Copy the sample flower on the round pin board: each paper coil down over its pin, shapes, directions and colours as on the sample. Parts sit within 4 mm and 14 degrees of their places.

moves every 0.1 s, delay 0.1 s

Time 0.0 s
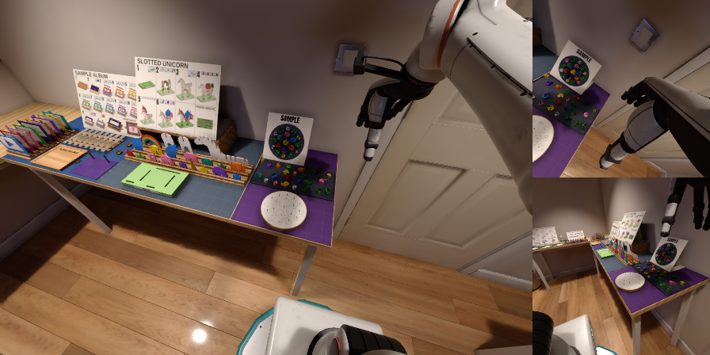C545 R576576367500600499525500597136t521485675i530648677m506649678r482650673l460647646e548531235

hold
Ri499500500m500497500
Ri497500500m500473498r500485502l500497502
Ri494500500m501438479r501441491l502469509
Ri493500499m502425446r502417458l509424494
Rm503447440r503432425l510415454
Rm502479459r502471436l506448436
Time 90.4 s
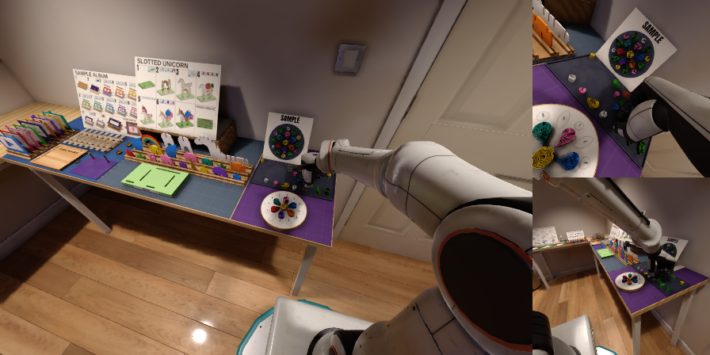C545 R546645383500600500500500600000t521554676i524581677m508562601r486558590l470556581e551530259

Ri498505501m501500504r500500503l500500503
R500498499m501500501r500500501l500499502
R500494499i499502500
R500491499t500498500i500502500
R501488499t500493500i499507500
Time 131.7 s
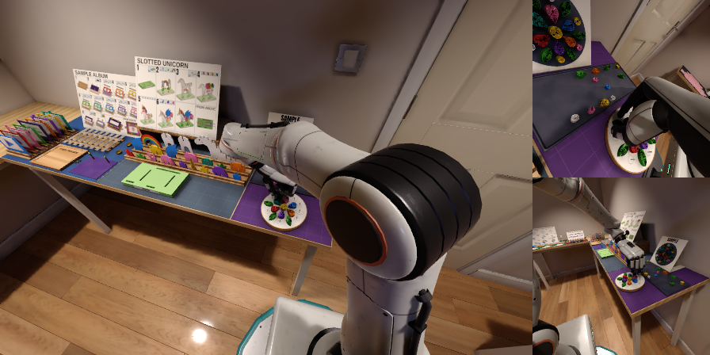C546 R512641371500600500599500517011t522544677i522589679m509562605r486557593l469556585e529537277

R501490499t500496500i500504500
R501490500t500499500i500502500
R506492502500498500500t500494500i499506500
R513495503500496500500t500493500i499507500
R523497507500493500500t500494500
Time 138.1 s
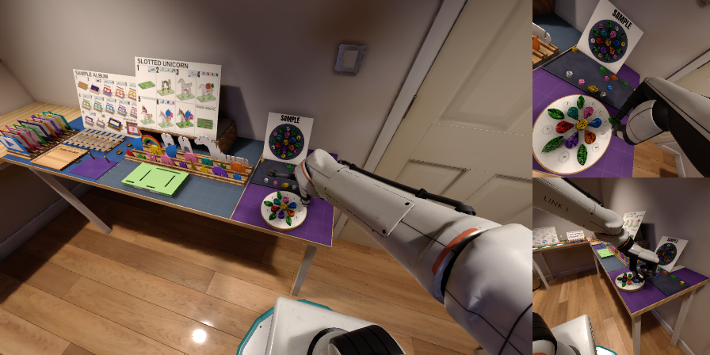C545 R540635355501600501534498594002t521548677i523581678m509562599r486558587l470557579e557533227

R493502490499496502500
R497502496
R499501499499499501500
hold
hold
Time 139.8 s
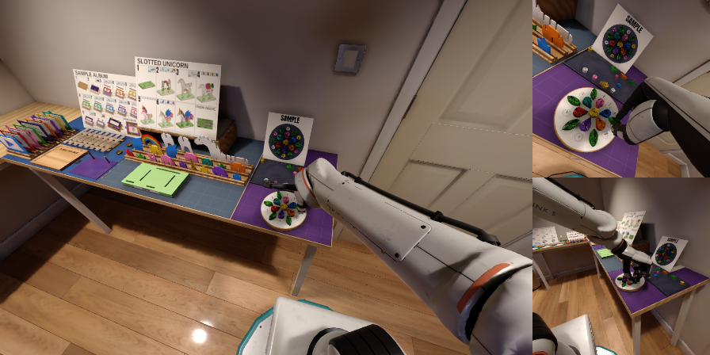C545 R537636352500600500528500596002t521548677i523581678m509562599r486558587l470557579e558533225

R501501499500504500500
R501503499500503500500
R501505499t501503499i501498499
R500507500t500501500i500499500
R500508500t500499500i500501500
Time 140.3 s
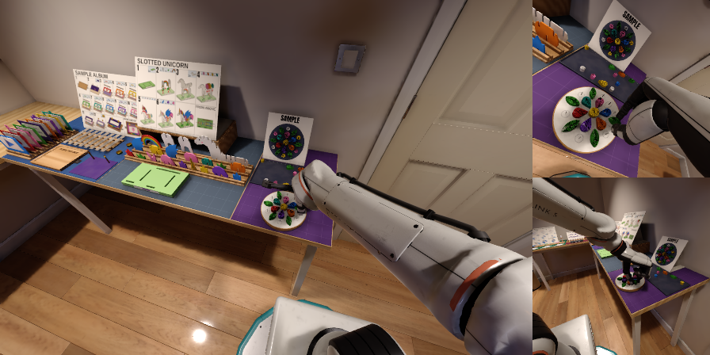C545 R537638351500600500532500595003t522548677i523582678m509562599r486558587l470557579e558533227

R500508500
R501506500t500498500i500502500
R502503499t500498500i499503500
R502501499t500496500i499504500
Rt500498500i499505500m500500503r500500502l500499502
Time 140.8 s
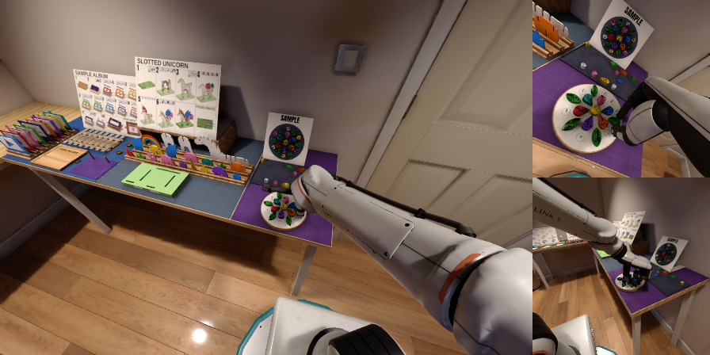C545 R537641351500600500532500595008t521544677i522584678m509562598r486558587l470557579e557532228

Rt500500499r500500503l500500502
Rt500501500m500499504l500500502
Rt500501500m499500503r500500503l501500502
Rt500499500i500502500m499500503r500500503l501499503
R501498499l500500502
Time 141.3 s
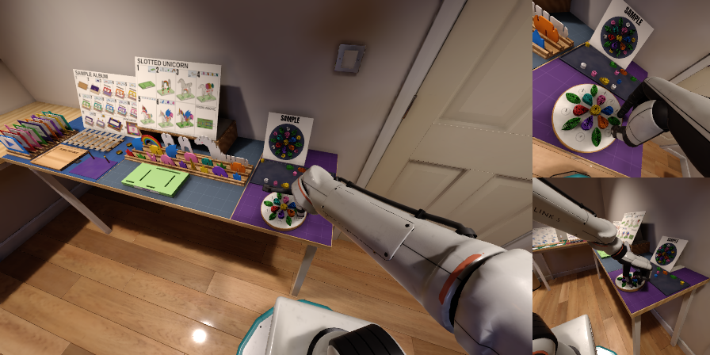C545 R538641351500600500532500595010t521544677i522588678m509562604r486558592l470556583e557532228

R501495499t500498500i500502500r500499502l500500502
R501493499t500497500i499504500m500500501
R500492499i499503500
R500491499t500495500i499505500
R501490501t500498500i500502500
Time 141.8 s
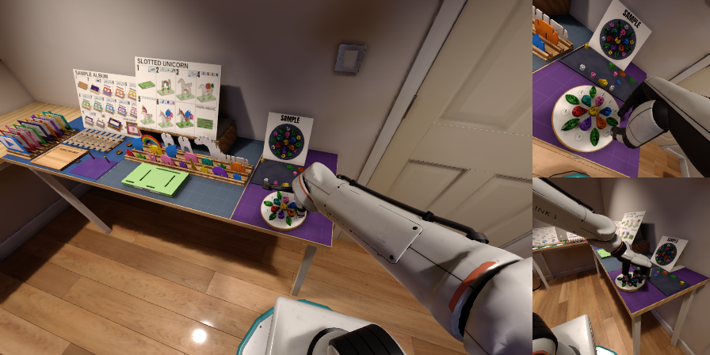C545 R538637351500600500532500595016t521540676i522592678m509562606r486557594l469556584e558533225

R503493505500499500500t500494500i500507500
R506496512500497500500m499500500
R510497521499495500500i500505500
R513498529500493500500
R516499536501492500500
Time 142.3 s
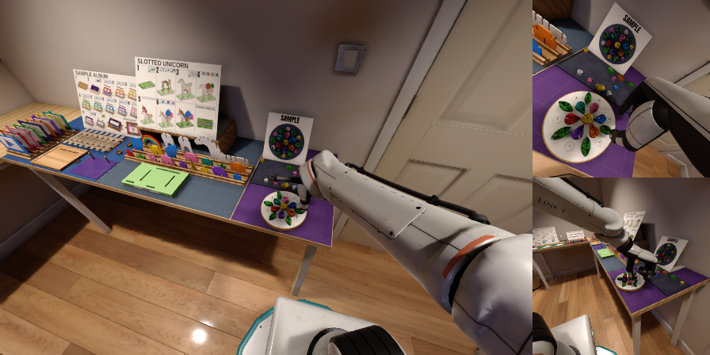C545 R541635360500600499525501597025t521534676i522599678m508562606r486557594l469556584e554531232

R518499541501491500500
R519498542501491500500
R519498543501491500500
R519499543502491500500
R519499542502491500500
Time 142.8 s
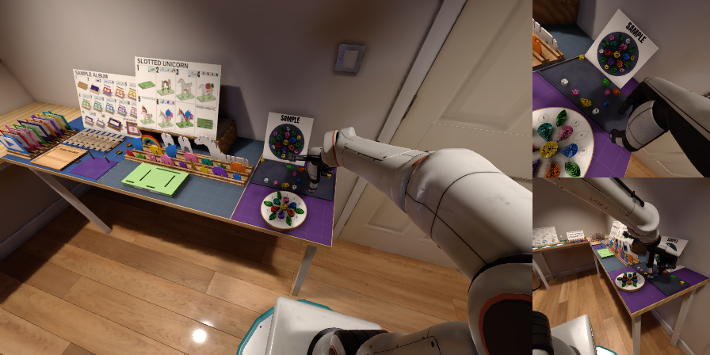C545 R551635382500600498508502600025t521534676i522599678m508562606r486557594l469556584e552530254

R520499543502490500500
R519499541502491500500
R516502536502492500500
R512505528502494500500
R508509518502496500500
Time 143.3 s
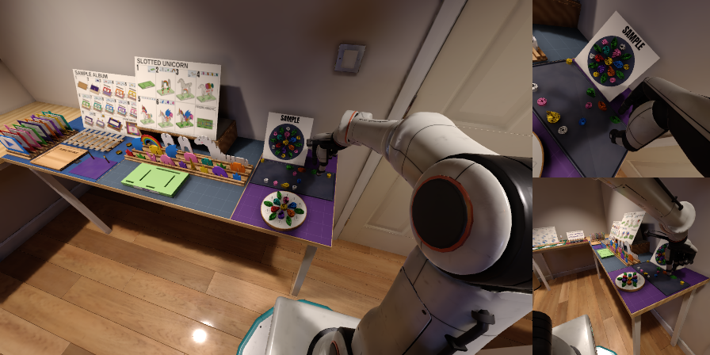C545 R560636403500600499492501600025t521534676i522599678m508562606r486557594l469556584e555534275

R504509510
R502507504501499500500
R501503501
hold
R500500499
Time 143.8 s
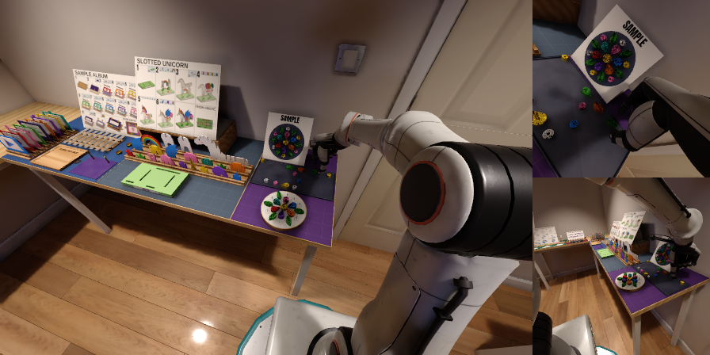C545 R561640406500600499489501599025t521534676i522599678m508562606r486557594l469556584e556535279

hold
hold
hold
Ri501500500
hold
hold
Ri499500500
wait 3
R500498498
hold
hold
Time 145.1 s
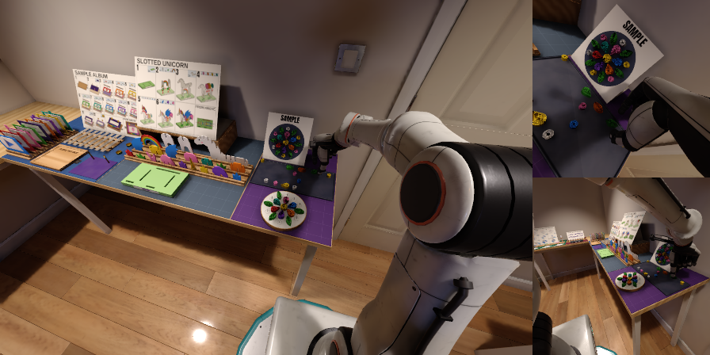C545 R561640406500600500489500599025t521534676i523599678m508562606r486557594l469556584e556535279

hold
R499500498t500502500i499497500
R497501496501501500500t500505500i499495500
R498504497i499495500
R499506498t500504500i500494499
R500507499t500503500
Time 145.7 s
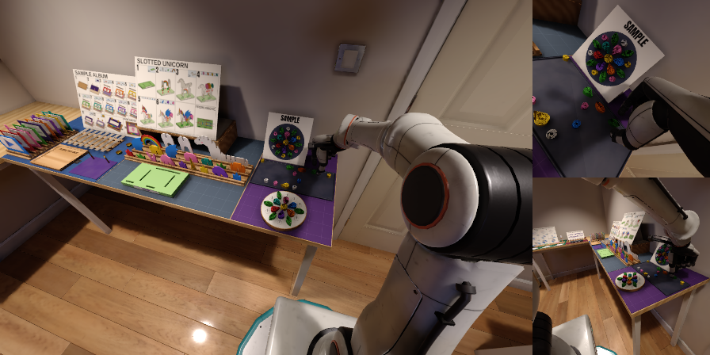C545 R560641405500600500490500600019t521539676i522595678m508562606r486557594l469556584e556535278

R500505499t500499500i500499500
R501503495t500501500i501497500m499500498r500501498l501500498
R501501491i501499500m499500500r500501500l501500500
R501499489t500502500i500498500m499500500
R502499490t500503499i500498499m500500498r500500498l500500498
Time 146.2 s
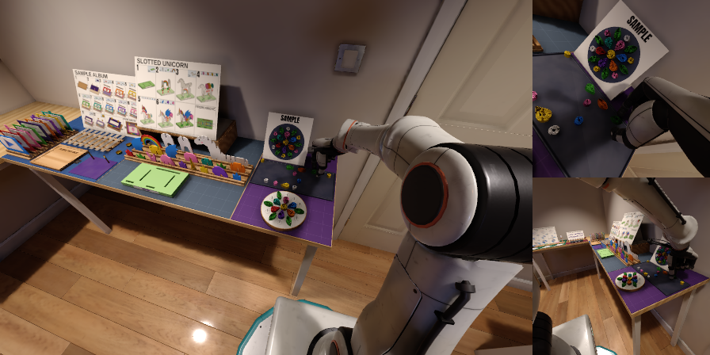C545 R560644403500600500490500600015t521540676i524591678m507562605r486557593l470556584e555534277

R501500495t500501500i500500499m499500501r499500500l500500501
R500502500t500502500i501498500m499500499r500500498l500500499
R500503501i501499500m499500497r500500497l500500498
Rl500500496
Rt500499500i500501500m499500503r500500503l500500502
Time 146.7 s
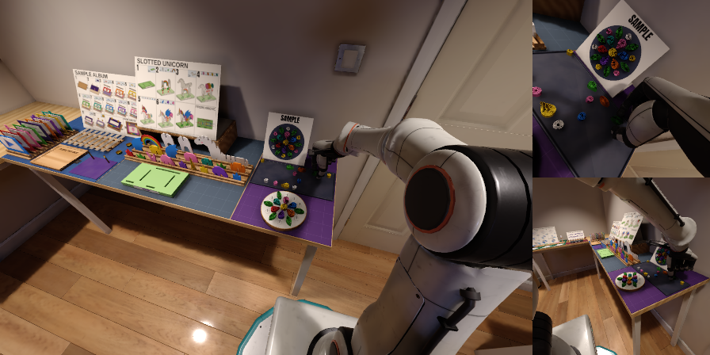C545 R560645402500600500490500600011t522543676i525589677m506562602r486557590l470556582e555534277

Rt500502500i500501500m499500503r500500503l501500503
R500499500m499500499r500501500l501500500
Rm500500496r500501496l500501497
Rm500500496l500500497
Ri501500500m499500497r499500497l500500498
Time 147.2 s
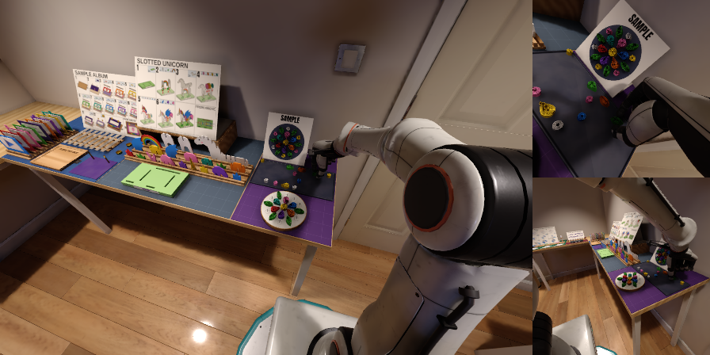C545 R560645402500600500490500600009t522545676i525589677m506562601r486558590l470556581e555534277

Rm499500498l501500498
Rm499500498
R501499499r500501499
R503499499
R505500500
hold
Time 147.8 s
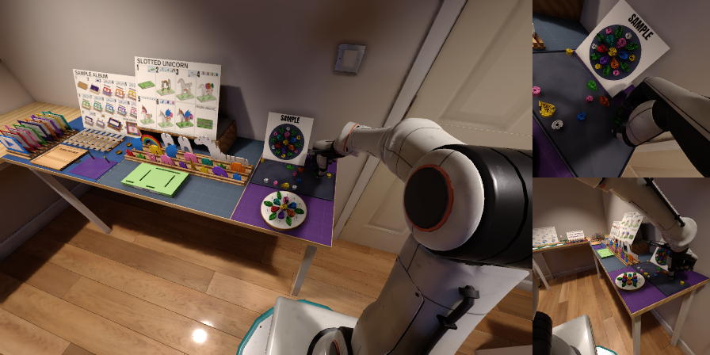C545 R561645402500600500490500600009t522545676i527589677m505562598r486558587l470557579e556534277

hold
hold
Rt500504500i499501501m500500508r500499507l500499506
hold
hold
Rt499503501i500497500r500500501
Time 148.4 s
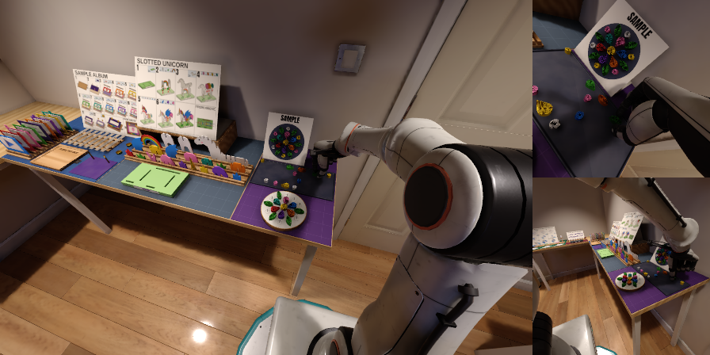C545 R562645402500600500490500600007t522548676i526591678m505561605r486557594l470555584e556534277

Rt499503500m499501500
Rt500504500i501496500
Rt500505500i501495500
Ri501495500m499500501
Rt500500499i499498499m500500501
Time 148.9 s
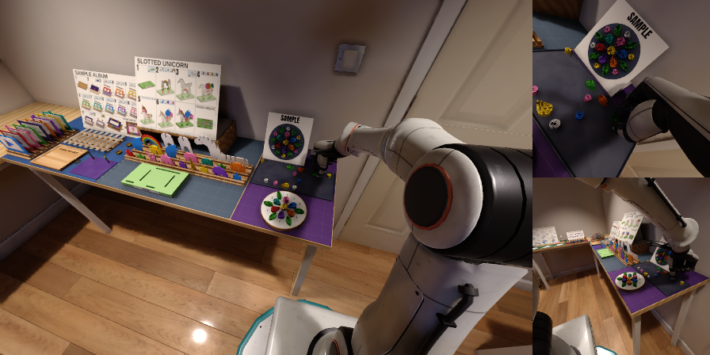C545 R562645402500600500490500600001t521553677i528587679m504562605r486557594l470555585e556534277

Rt500502498i498497498m501500498r500500498l501500498
Rm502500496r500500496l501500496
Rt501505499i498497499m502500495r500500496
Rm502500496r500501496l500501497
Ri498497499m501500497l500501498
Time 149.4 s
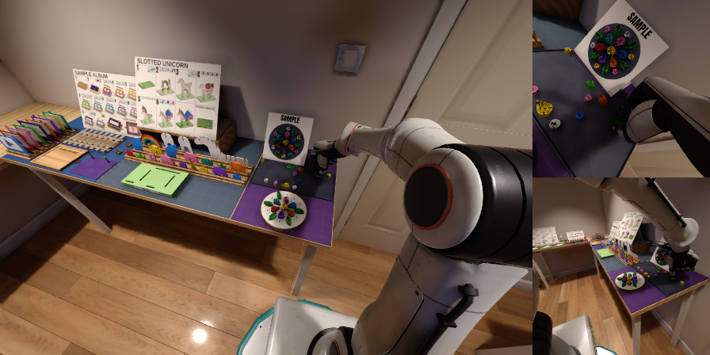C545 R562645402500600500490500600000t521552676i525586678m506562601r486557590l470556581e556534277

Rm501500498r500501498
R501498499t500504499
R501495499m501500499
R500490499
R500486499i499496499
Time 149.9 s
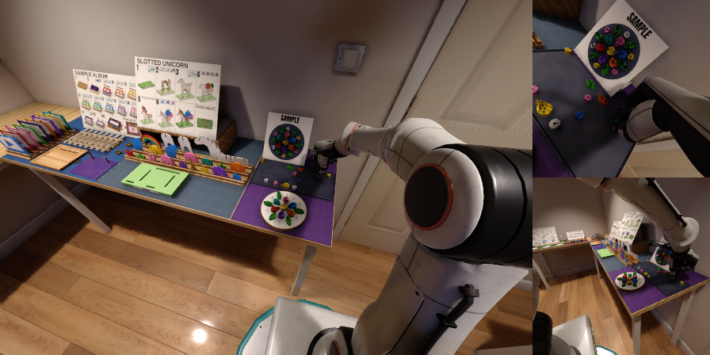C545 R562644402500600500490500600000t520553676i524587678m508562598r486558588l470557579e556534277

R498483496500499500500
R495482492499497500500
R491484486499493500500
R485488479500490500500
R480493472500487500500
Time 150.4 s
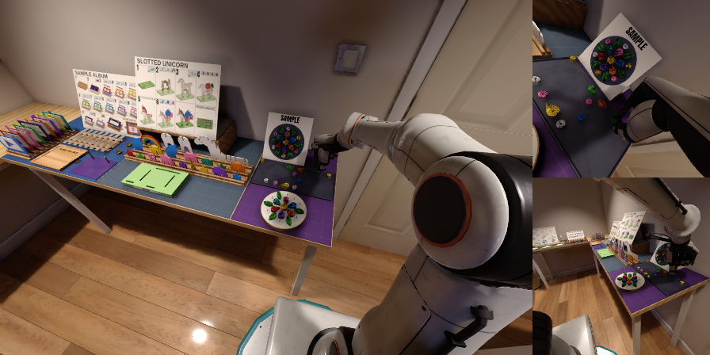C545 R559636398500600500483500599000t520553676i522587678m509562598r486558588l470557579e554532269

R476497467500484501500
R476500466499483501500
R475500465499483501500
R474499464499483501500
R474500464499482501500
